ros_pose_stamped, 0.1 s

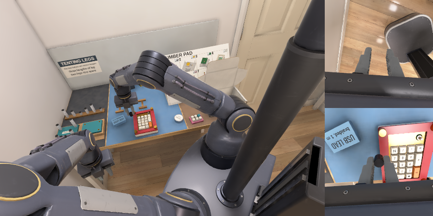R 552 -109 944, 0 0 -100, -69 -73 0, 17. L 383 201 974, 0 0 -100, -50 -87 0, 27. Base. Camera 0 252 1590, 47 -53 -71, -81 -58 -10
right_pose: {position: {x: 0.5523, y: -0.1089, z: 0.9444}, orientation: {x: -0.929, y: 0.370, z: -0.002, w: 0.002}}
right_gripper: {position: 0.0174}
left_pose: {position: {x: 0.3826, y: 0.2014, z: 0.9742}, orientation: {x: 0.966, y: -0.258, z: -0.001, w: 0.001}}
left_gripper: {position: 0.0274}
base: {forward: 0.0000, left: 0.0000, turn_left: 0.000}

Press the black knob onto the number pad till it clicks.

right_pose: {position: {x: 0.5244, y: -0.1594, z: 0.9437}, orientation: {x: -0.929, y: 0.371, z: -0.002, w: 0.000}}
right_gripper: {position: 0.0089}
left_pose: {position: {x: 0.3828, y: 0.2016, z: 0.9743}, orientation: {x: 0.966, y: -0.258, z: -0.001, w: 0.000}}
base: {forward: -0.0001, left: -0.0001, turn_left: 0.000}
